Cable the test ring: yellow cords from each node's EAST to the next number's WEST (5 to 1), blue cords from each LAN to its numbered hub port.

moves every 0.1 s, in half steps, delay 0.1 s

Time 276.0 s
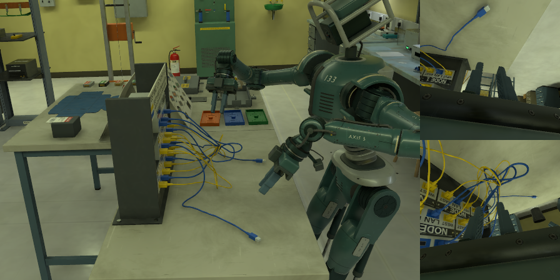C522 R504632642484584448596500471025e548621728 L532646516443582507488500401025e634606487

R560528527500422500500
R560530529500420500500
R560530531500422500500
R560530533500422500500
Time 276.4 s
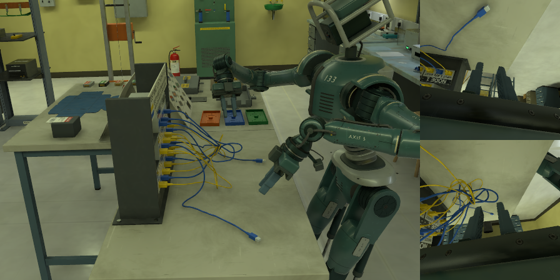C522 R517638648515584447596500528025e552624731 L532646516443582507488500401025e634606487

R560530533500422500500e498506496
R560530533500422500500e498490502
R555530535502424502500e496472506
R551534534502426502500e495466508
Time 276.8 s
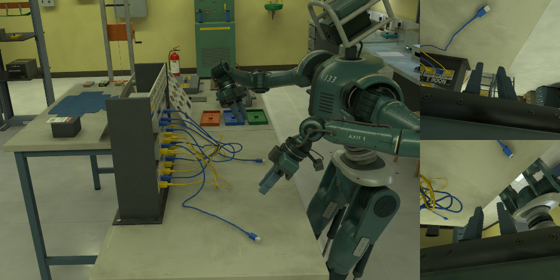C522 R528643655538583460571501570025e552625730 L532646516443582507488500401025e634605487

R544548532500438500500e499474508
R534568525500452500500e504496504
R519590516500470500500e508520501
R509606507500484500500e508532497
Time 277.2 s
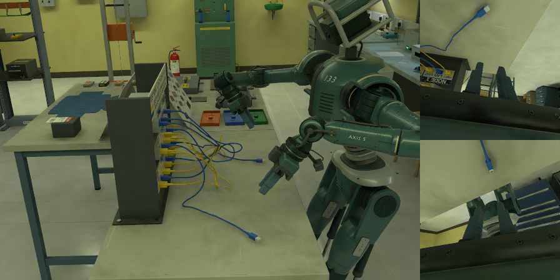C522 R539655662552584486526501597025e552620732 L532647516443582507488500401025e634605487

R504606502
R500594500
R498568500
R498544500
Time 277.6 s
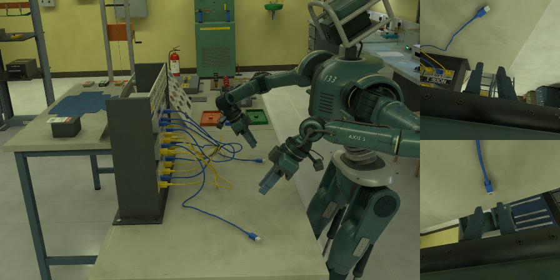C522 R540676663554584489519501598025e554627731 L532646516443582507488500401025e634606487

R500520500
hold
hold
hold
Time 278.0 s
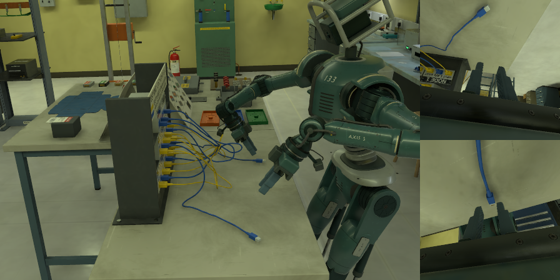C522 R540682663553584489519501598025e554629731 L532646516443582507488500401025e634605487

hold
hold
hold
R498498500
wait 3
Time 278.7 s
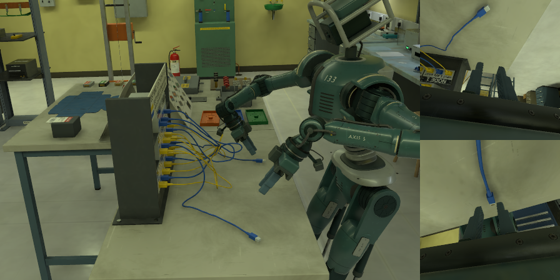C522 R540682663553584489519501598025e554629731 L532646516443582507488500401025e634605487

R508510499500498500496
R516522499
R522534498
R522540498502498498500
R518534499
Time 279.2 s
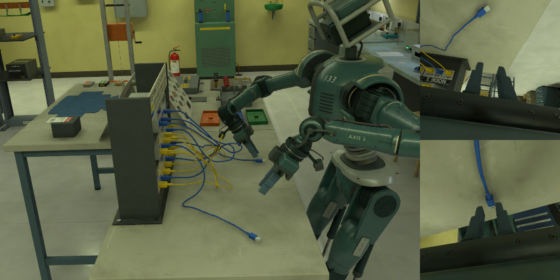C522 R543686663553584490518501598021e555631731 L532646516443582507488500401025e634605487

R508520499500500500500
R502508500
hold
R500500500
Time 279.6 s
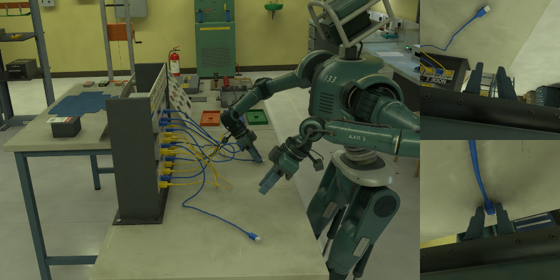C522 R545691663554584490518500598021e556633730 L532646516443582507488500401025e634605487

R500500500500500500479
hold
hold
hold
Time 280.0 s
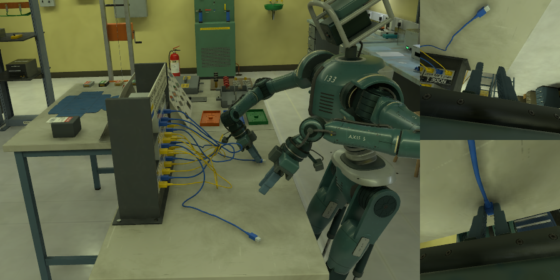C522 R545691663554584490518500598014e556633730 L532646516443582507488500401025e634605487

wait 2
R500492500
R500480500
R500460500
R500442500
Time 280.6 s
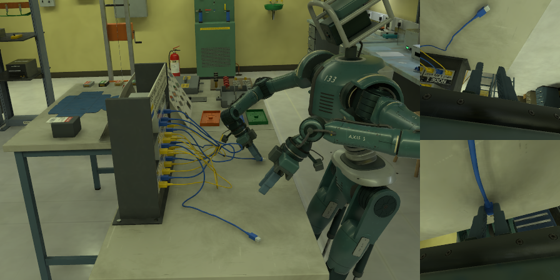C522 R545688663554584490518500598013e556632731 L532646516443582507488500401025e634605487

R500418498
R500398498
R500384500e487456507
R498380500500502498500e486454505
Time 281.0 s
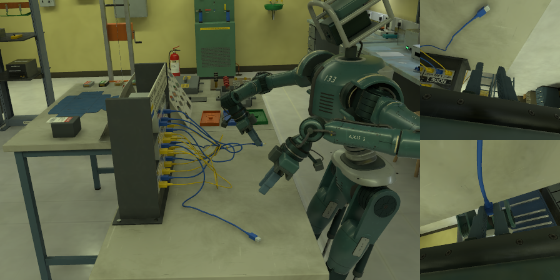C522 R545669663553584491518500598013e555627732 L532646516443582507488500401025e634605487

R493388493500510498500
R485406485500520498500
R474432476498536498500
R462456469498548500500
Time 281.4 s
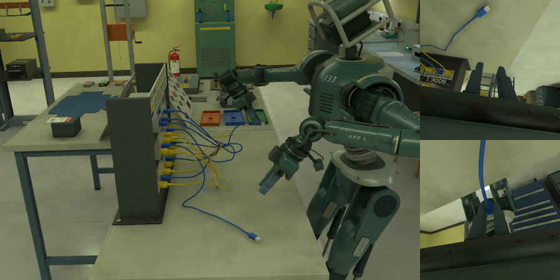C522 R543647661552584485528500596013e552618732 L532646516443582507488500401025e634605487

R455472464500558500500
R451478462500564500500
R447482462500566500500
R447482464500566500500e503486506
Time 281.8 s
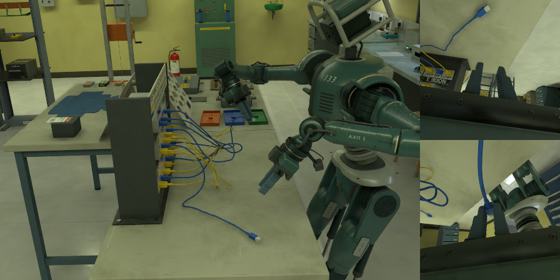C522 R533641653541584464566500575013e551616732 L532646516443582507488500401025e634605487

R447484464500564500500
R447482464498564500500
R445482463498566502500
R444482467500566502500
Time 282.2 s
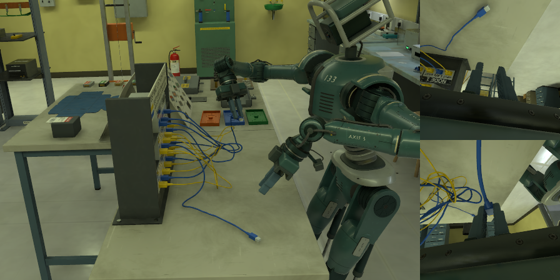C522 R522637645520583449593500536013e551614733 L532646516443582507488500401025e634605487

R444482467500566500500
R444482467500564500500
R446482470500564500500
R446482472500566500500e478480480
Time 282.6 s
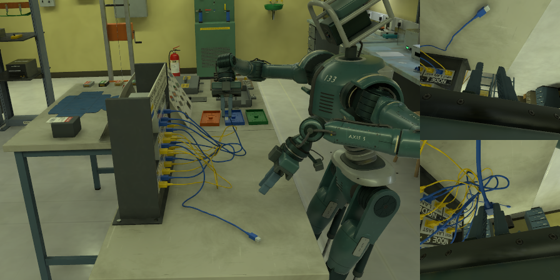C522 R510633638494583445599500490013e549612731 L532646516443582507488500401025e634605487

R446482472500566500500
R446482474500566500500
R446482476500566500500
R446482476500566502500
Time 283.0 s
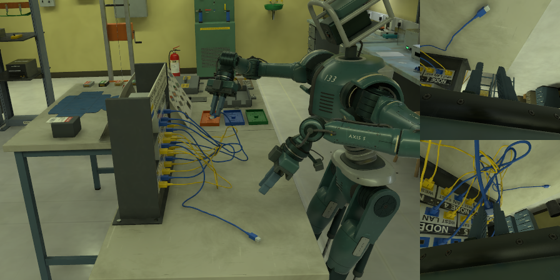C522 R499630632469584454583500445013e543608725 L532646516443582507488500401025e634605487

R448482476500566500500
R450482476500566500500
R450482476500566500500
R450482478500564502500e466470423
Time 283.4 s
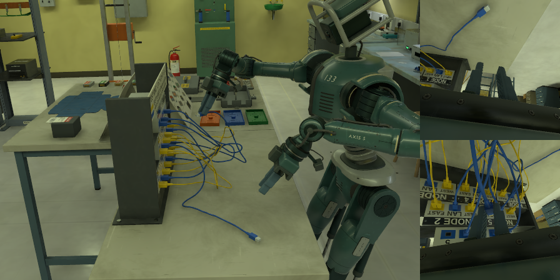C522 R488626626452583474548500412013e534604712 L532646516443582507488500401025e634605487

R451484480500560502500e472468423
R449486484500552502500
R445494487500538500500
R442502493498526500500
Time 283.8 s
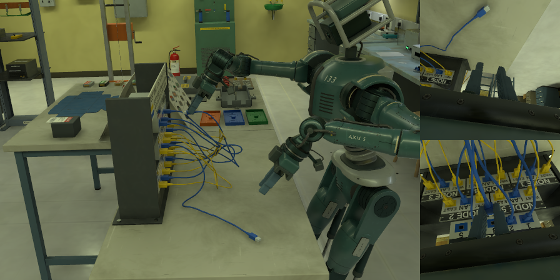C522 R477623622445583496509501400013e528598696 L532647516443582507488500401025e634606487

R444508497
R450510500500504502500
R464508501
R478504500
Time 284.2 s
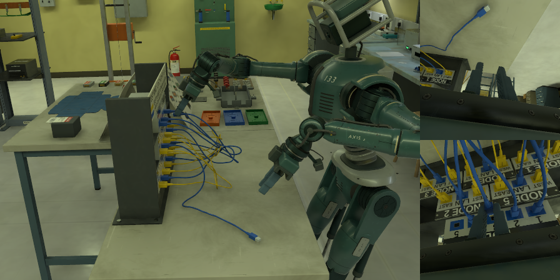C522 R466624621444583500500500400013e527598688 L532646516443582507488500401025e634606487

R490502501
hold
hold
hold
R492498499
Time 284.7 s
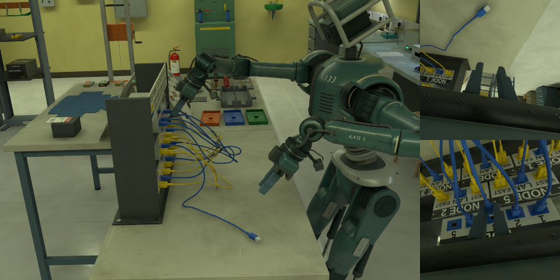C522 R464625621444583500500500400013e527598687 L532646516443582507488500401025e634606487

R486498499
R484498499498500500500
R488500501
R490500501
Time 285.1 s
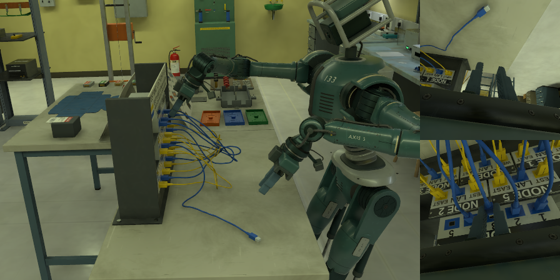C522 R461625621444583500500500400013e526598686 L532646516443582507488500401025e634606487

R488500501
R482500501
R478500500
R476502500
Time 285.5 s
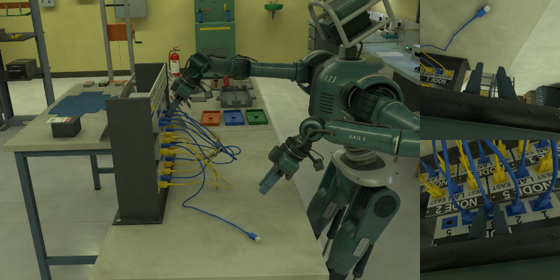C522 R459625621444583499500499400013e526598684 L532646516443582507488500401025e634606487

R476504500
R474504500
R474504502
hold
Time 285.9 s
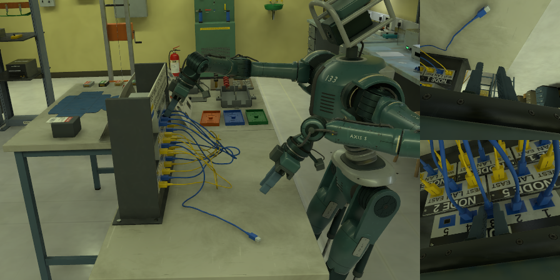C522 R457625621446584500500500400013e526598682 L533646516443582507488500401025e634606487

R482504501
R486502501
R492502501
R494500502
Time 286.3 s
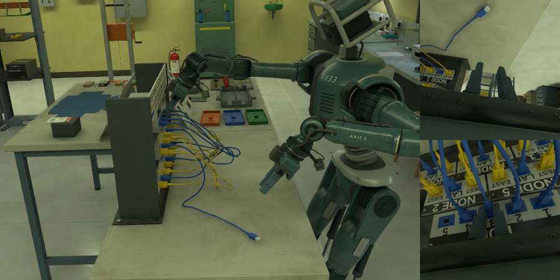C522 R457625621446584500500500400013e526598682 L532646516443582507488500401025e634606487

hold
hold
R496500500 L498504500500492498500
R500498498500500502512 L498510500500482496500
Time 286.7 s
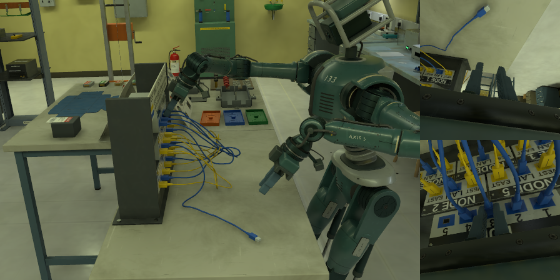C522 R457625621445584499500499400013e526598683 L532646516443582506489500401025e634606487

L498520500501468490500
L500528498501454486500
R502494500 L502534498503440484500
R508490501 L502538500505430482500
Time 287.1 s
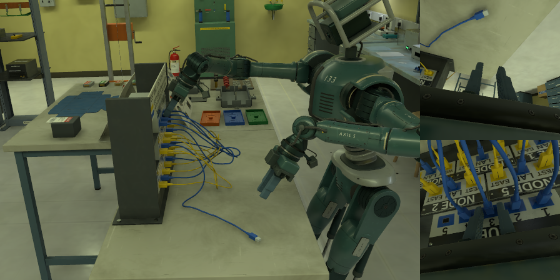C522 R457624621444583499500499400025e526598683 L532651515449586492516500401025e628604486

R522482500e503482512 L502542502508428481500
R538476501e504482520 L502542502509426483500
R560476505 L504540504513426485500
R577482510500498500500 L505538506515426485500e439492509
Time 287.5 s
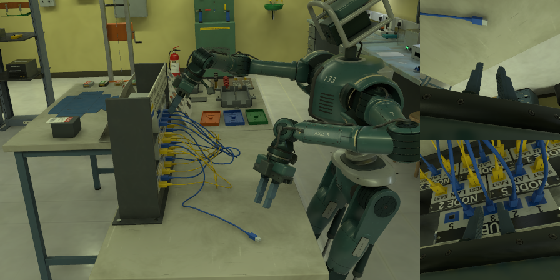C522 R463620621444583499500499400025e527596685 L532660516470592475564500423025e612601486

R582498529500494500500 L503538506517428487500e443494513
R578514551500492498500 L503538508519428490500e457498511
R564528575500488498500 L501540510519428493500
R550534594500486500500 L501538512520428496500
